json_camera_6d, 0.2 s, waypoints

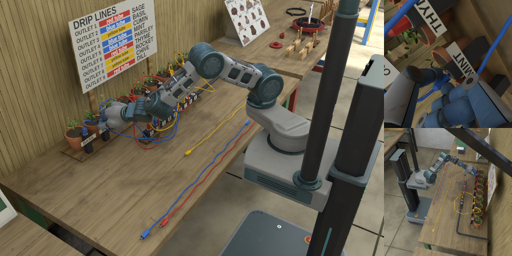R -355 -31 1429, -73 12 67, -46 63 -62, 3, tips 0 -24 161, -17 0 123, 0 -2 146, 23 0 94. Base. Camera 916, -1 -82 -58
{"arm": {"position": [-0.355, -0.031, 1.429], "rotation": [0.496, 0.768, 0.405, -0.464, 0.628, -0.624], "gripper": 0.003, "thumb": [0.000, -0.024, 0.161], "index": [-0.017, 0.000, 0.123], "middle": [0.000, -0.002, 0.146], "ring": [0.023, 0.000, 0.094]}, "base": [0.000, 0.000, 0.000]}

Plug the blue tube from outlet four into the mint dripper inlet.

{"arm": {"position": [-0.356, -0.025, 1.432], "rotation": [0.495, 0.768, 0.406, -0.463, 0.628, -0.626], "gripper": 0.000, "thumb": [0.000, -0.004, 0.153], "index": [-0.024, 0.000, 0.113], "middle": [0.000, -0.015, 0.135], "ring": [0.024, 0.000, 0.098]}, "base": [0.000, 0.000, 0.000]}
